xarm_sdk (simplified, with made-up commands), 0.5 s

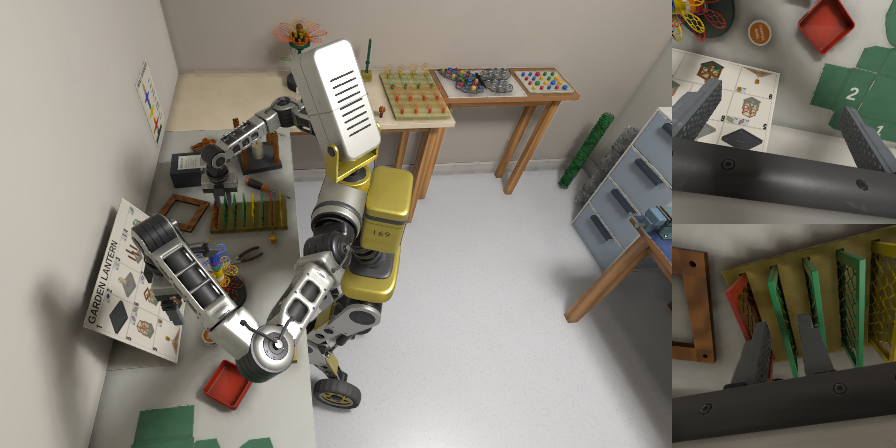R 484 -112 875, 0 0 -100, -95 -32 0, 26. L 335 396 1139, 0 0 -100, -33 94 0, 110. Base. Camera -47 785 1925, 9 -65 -76, -98 -20 5
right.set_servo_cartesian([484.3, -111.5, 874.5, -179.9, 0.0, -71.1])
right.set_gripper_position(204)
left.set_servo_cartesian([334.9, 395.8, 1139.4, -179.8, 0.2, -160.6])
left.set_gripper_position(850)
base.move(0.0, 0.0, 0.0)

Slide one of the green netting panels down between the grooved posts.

right.set_servo_cartesian([484.4, -111.6, 888.0, -179.9, 0.0, -71.1])
right.set_gripper_position(1)
base.move(-0.1, 0.0, 0.0)
